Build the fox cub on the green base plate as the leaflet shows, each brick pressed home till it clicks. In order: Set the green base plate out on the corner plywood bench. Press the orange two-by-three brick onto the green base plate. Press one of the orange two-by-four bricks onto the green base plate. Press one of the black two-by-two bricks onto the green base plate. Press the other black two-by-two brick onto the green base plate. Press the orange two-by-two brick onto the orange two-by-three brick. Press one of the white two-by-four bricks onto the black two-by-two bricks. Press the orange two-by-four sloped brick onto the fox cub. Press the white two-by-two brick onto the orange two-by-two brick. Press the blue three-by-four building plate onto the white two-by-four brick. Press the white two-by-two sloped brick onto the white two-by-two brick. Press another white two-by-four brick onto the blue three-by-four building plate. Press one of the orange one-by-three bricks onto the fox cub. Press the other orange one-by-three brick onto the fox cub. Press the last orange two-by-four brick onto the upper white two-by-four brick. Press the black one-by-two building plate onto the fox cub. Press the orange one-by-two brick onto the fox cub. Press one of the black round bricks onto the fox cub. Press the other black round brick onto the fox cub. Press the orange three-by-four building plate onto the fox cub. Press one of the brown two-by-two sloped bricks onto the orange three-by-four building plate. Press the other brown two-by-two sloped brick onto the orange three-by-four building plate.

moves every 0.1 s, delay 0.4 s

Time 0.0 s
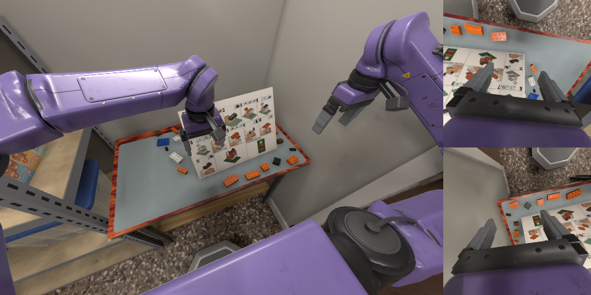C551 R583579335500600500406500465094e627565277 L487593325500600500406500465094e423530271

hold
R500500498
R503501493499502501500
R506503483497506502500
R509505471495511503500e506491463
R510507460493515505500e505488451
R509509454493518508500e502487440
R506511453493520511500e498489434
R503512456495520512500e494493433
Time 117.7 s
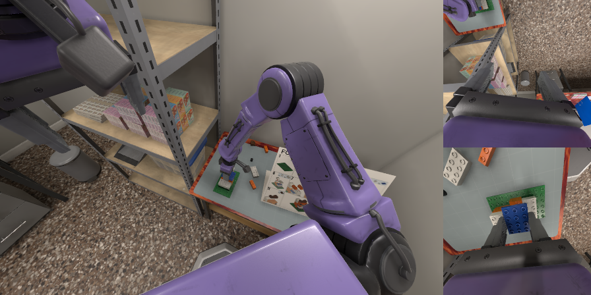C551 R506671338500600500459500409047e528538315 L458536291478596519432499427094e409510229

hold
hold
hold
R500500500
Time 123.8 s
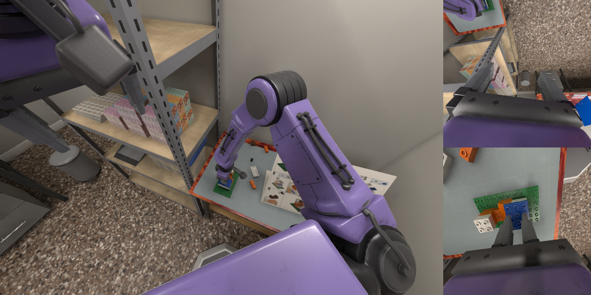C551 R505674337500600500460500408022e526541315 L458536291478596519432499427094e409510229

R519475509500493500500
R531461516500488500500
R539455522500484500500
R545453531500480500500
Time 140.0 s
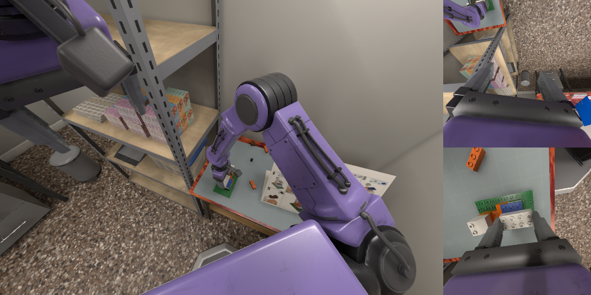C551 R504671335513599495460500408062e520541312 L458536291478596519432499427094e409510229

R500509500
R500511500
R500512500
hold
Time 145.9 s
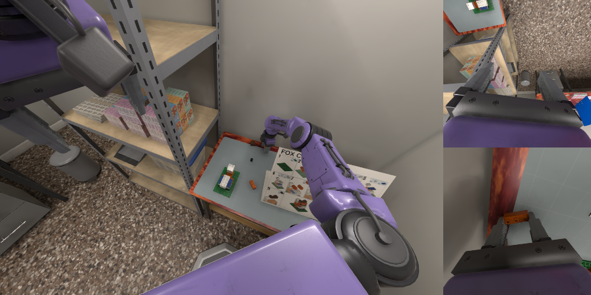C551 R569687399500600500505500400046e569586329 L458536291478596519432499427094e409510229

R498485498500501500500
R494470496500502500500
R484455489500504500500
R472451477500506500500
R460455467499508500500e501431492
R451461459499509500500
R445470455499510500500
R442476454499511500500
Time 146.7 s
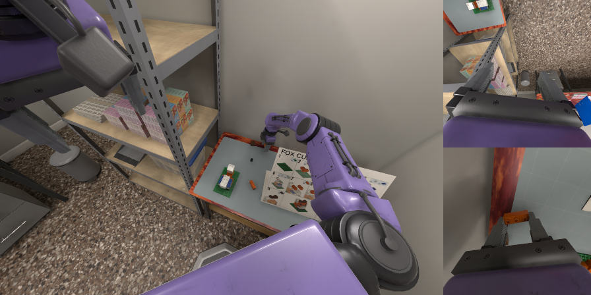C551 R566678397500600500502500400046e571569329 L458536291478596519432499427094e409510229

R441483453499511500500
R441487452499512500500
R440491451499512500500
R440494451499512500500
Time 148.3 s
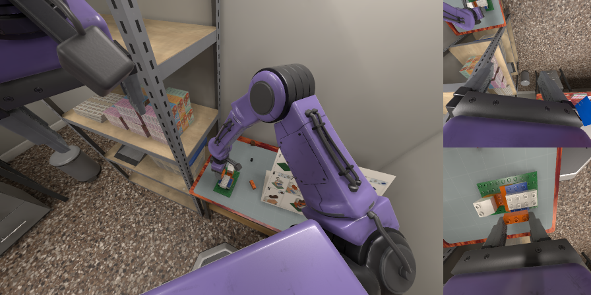C551 R498668341500600500461500408046e524540314 L458536291478596519432499427094e409510229

hold
hold
hold
hold
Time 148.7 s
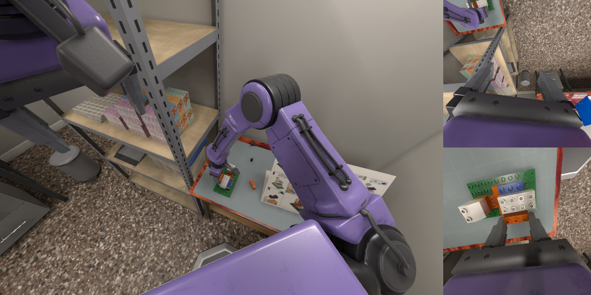C551 R497672340500600500460500408046e523542314 L458536291478596519432499427094e409510229

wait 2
R502501500
R503502500
R503503500
R502503499
R501504499
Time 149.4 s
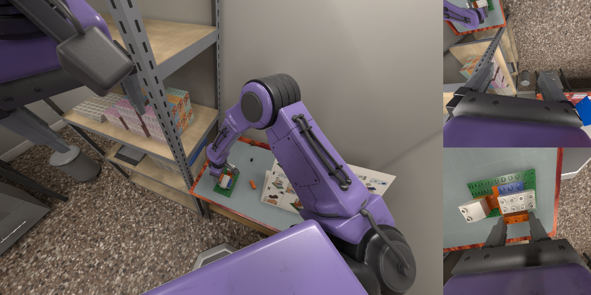C551 R497672341500600500460500408046e523542314 L458536291478596519432499427094e409510229

R500506499
R500509500
R500511500
hold
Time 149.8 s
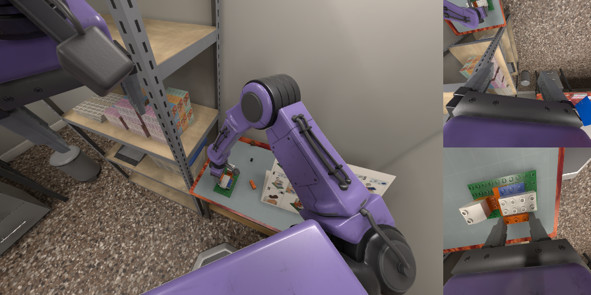C551 R498673341500600500460500408046e523542314 L458536291478596519432499427094e409510229

hold
hold
hold
R500504500
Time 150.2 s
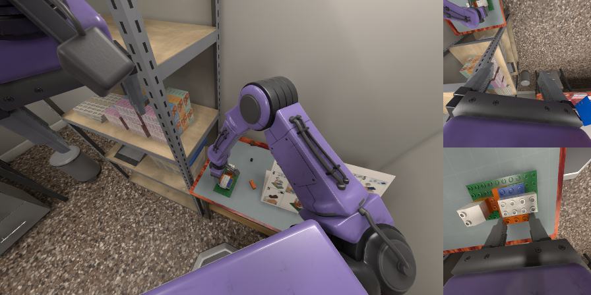C551 R498674341501600500460500408046e523544316 L458536291478595520432499427094e409510230

R500500500500500500510
R500499500500500500507
hold
hold
hold
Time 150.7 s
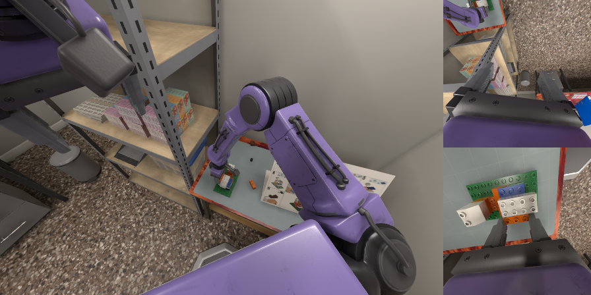C551 R498674341501600500460500408048e523544315 L458536291478596519432499427094e409510230

hold
hold
hold
hold
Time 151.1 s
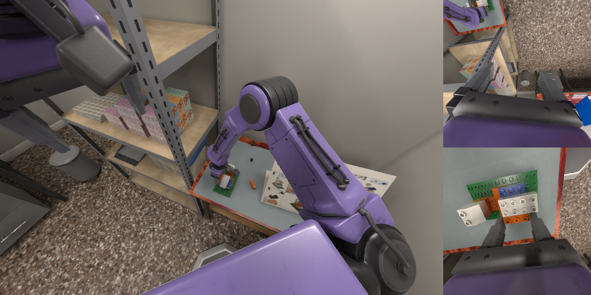C551 R498674341501600500460500408053e523543315 L458536291478596519432499427094e409510229

hold
hold
R502485500500505501500
R505472500500511501500
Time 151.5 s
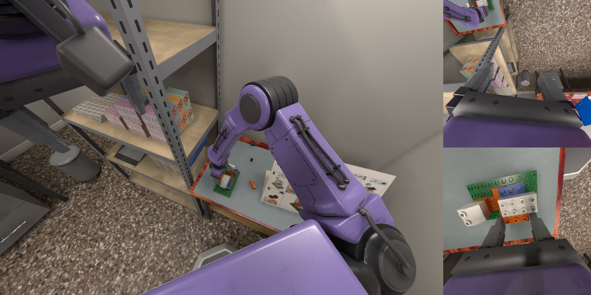C551 R498674340501600500460500408053e523543314 L458536291478596519432499427094e409510229

R515465499501524501500
R524470497501535501503
R531479497502543502500
R533487497502546502500
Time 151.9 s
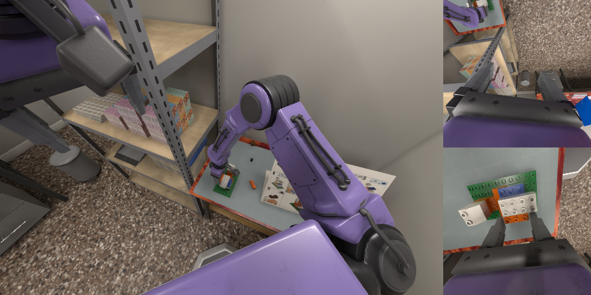C551 R498670340500600500456500410053e524540313 L458536291478596519432499427094e409510229

R533493497502547502500
R532497498502547501500
R531499498502546501500
R530501497502546500500
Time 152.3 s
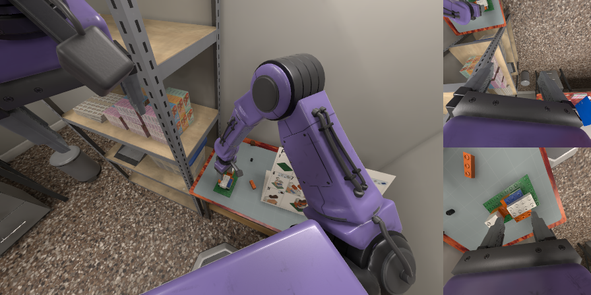C551 R507662340498600503422500438056e528531309 L458536291478596519432499427094e409510229

R530502497503546500500
R530505497503547499500
R530507497503546499500
R529509497502546499500
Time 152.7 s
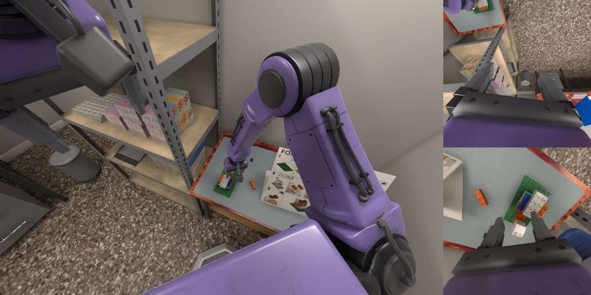C551 R519661339499600506400500494056e529528307 L458536291478596519432499427094e409510229

R529512497502546499500
R529516497502547498500
R528522496502547498500
R526528497502545497500
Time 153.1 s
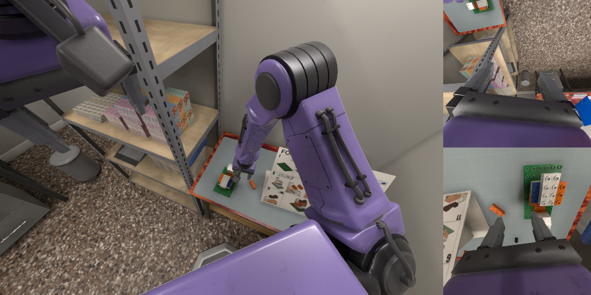C551 R528663338504600508409500541056e527529307 L458536291478596519432499427094e409510229

R519533497502538498500
R513535498501530498500
R506526499501518499500
hold
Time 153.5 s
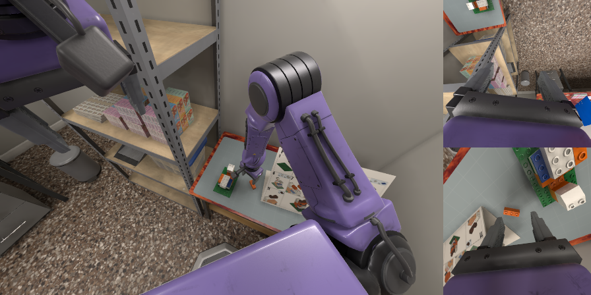C551 R538671337511599506448500586056e525535311 L458536291478596519432499427094e409510229

hold
hold
hold
hold
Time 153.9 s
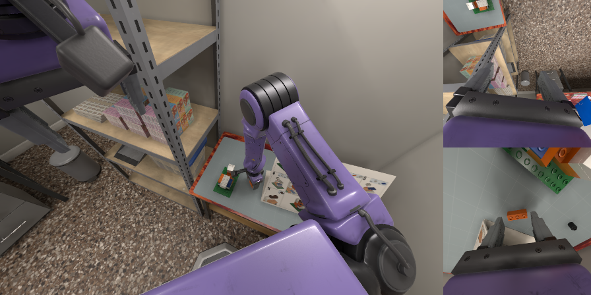C551 R540679336513599504468500595056e523544315 L458536291478596519432499427094e409510229

R500505500
R500511500
R500516500
R500518500
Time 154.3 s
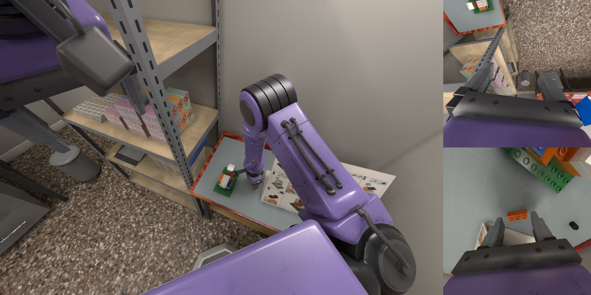C551 R540679337513599505467500595056e523544315 L458536291478596519432499427094e409510229

R500515500
R500510500
R500505500
hold
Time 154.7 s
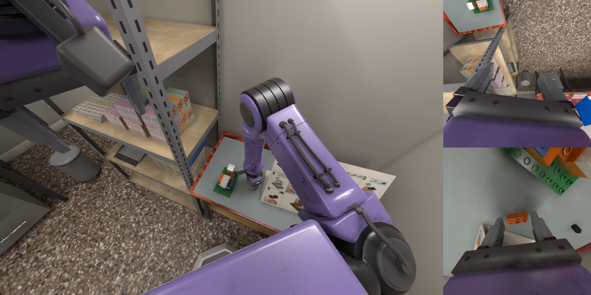C551 R540684337513599505467500595056e523547317 L458536291478596519432499427094e409510229

hold
R500500500500500500460
R500500500500500500460
R500500500500500500490
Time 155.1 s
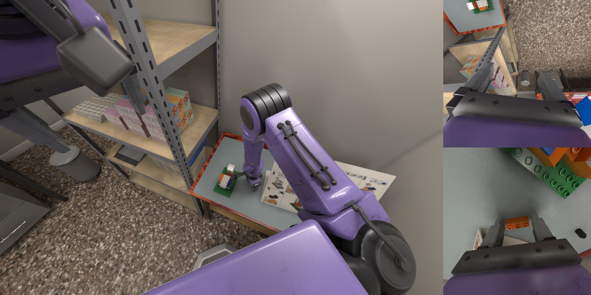C551 R540686337513599505467500594056e524550318 L458536291478596519432499427094e409510229

R500500500500500500490
R500500500500500500490
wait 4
R499488500500490500500
R498477501500479500500
R495470501500466500500
R493471500500459500500
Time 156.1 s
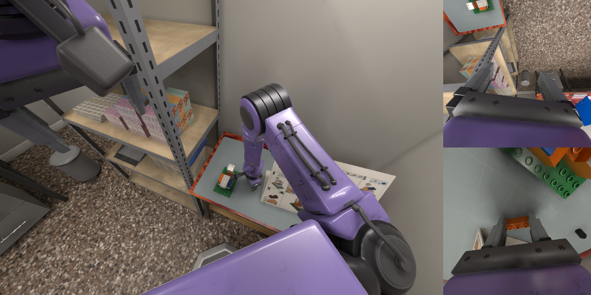C551 R540686337513599505467500594046e524550318 L458536291478596519432499427094e409510229

R490476499500455500500
R489479500500454500500
R486483500500454500500
R485485499500454500500
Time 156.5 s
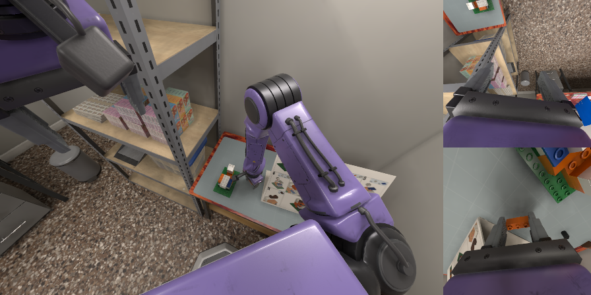C551 R539677337510599510434500575046e527542316 L458536291478596519432499427094e409510229

R484487499500454500500
R483488498500453500500
R482489498500453500500
R481491498500454500500
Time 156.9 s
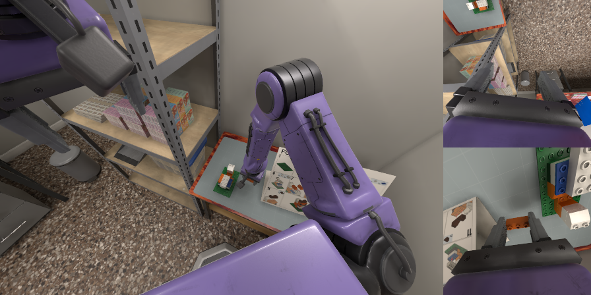C551 R534671337504599513405500531046e531535314 L458536291478596519432499427094e409510229

R480492498500454500500
R479494498500454500500
R477495497500454500500
R476496497500454500500
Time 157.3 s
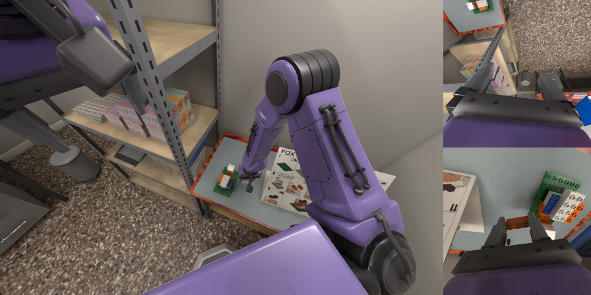C551 R528668336496599514403500477046e534531313 L458536291478596519432499427094e409510229

R473498496500454500500
R472502496500456500500
R478511496500467500500
R487519497500480500500
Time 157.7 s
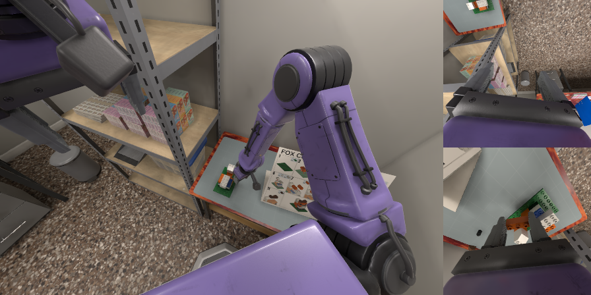C551 R520666335490599510429500430046e537530313 L458536291478596519432499427094e409510229

R494517499500491500500
hold
hold
hold
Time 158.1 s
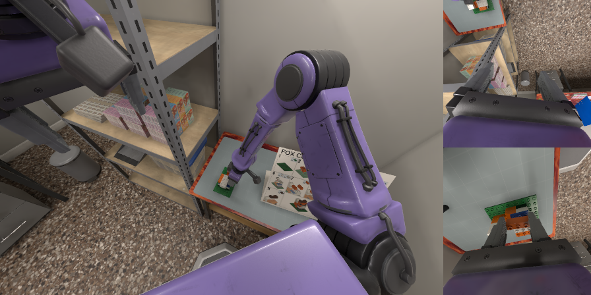C551 R514670334488599506459500409046e538533316 L458536291478596519432499427094e409510229

hold
hold
hold
hold
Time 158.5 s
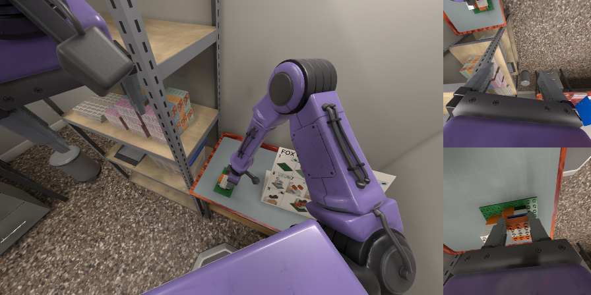C551 R513671334487599505460500408046e536536317 L458536291478596519432499427094e409510229

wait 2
R499501500
R497502501500499500500
R497503501
R498503501
R500505500
R500507500
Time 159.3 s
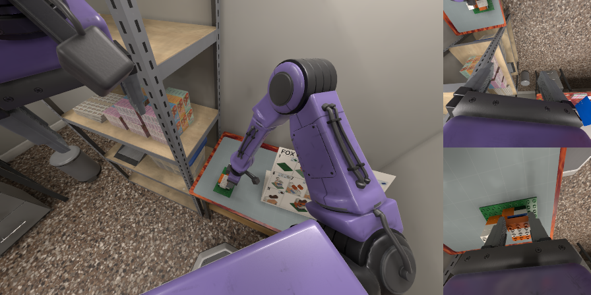C551 R513671334487599506460500408046e536536317 L458536291478596519432499427094e409510229

R500510499
R500511500
R500510500
hold
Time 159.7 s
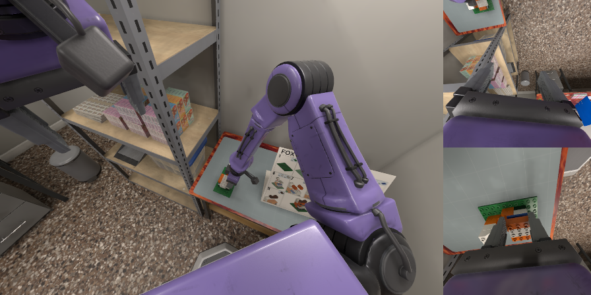C551 R513673334487599505461500408046e536537317 L458536291478596519432499427094e409510229

hold
hold
R500504500
R500500500500500500510
